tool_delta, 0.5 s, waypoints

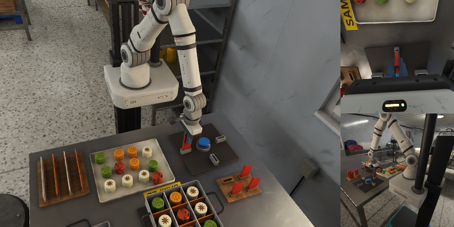R 146 846 774, 0 100 0, -43 0 90, 8. Base. Camera 933, 5 67 74, 100 -8 0

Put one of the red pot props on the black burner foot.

R500500525500500500492 B500500500
